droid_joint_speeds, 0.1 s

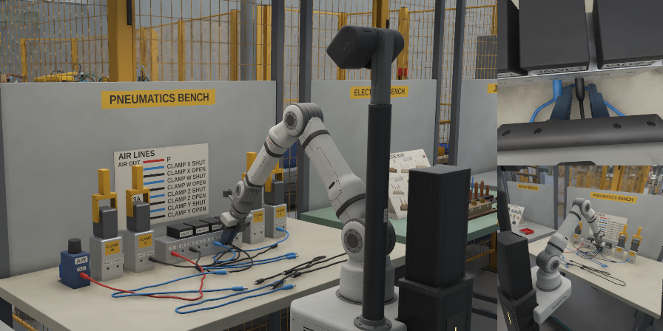R joints 5 37 102 15 12 -21, 710 -44 48, 50 1 -87, 3 -100 1, 24. Torso joints 479. Base. Camera -955 1321 633, 74 -65 -15, -66 -75 0

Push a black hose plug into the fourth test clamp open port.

[0.01, -0.24, 0.08, -0.15, 0.15, 0.15, 0.78, 0.000, 0.000, 0.000, 0.00]
